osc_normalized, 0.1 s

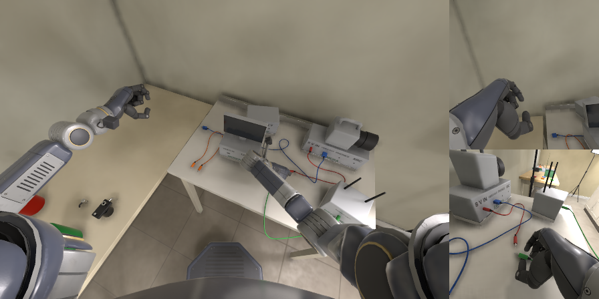R 483 -252 38, 43 -22 -87, -45 -89 0, 10, tips 17 29 106, 17 65 108, 6 43 74, -9 41 66, -21 39 60. L 558 253 373, 50 -50 -71, -82 -1 -57, 12, tips 17 -28 107, 18 -66 108, 6 -43 74, -10 -40 66, -21 -39 60. Base. Head 0 56. Camera 104 2 777, 56 0 -83, 0 -100 0

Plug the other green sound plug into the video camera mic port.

[-0.012, -0.019, -0.036, 0.000, 0.000, 0.000, 0.79, 0.000, 0.000, 0.000, 0.000, 0.000, 0.000, 0.000, 0.000, 0.000, 0.000, 0.000, 0.000, 0.000, 0.000, 0.000, 0.000, 0.000, 0.000, 0.000, 0.000, 0.000, 0.74, 0.000, 0.000, 0.000, 0.000, 0.000, 0.000, 0.000, 0.000, 0.000, 0.000, 0.000, 0.000, 0.000, 0.000, 0.000, 0.000, 0.000, 0.000, 0.000, 0.000]
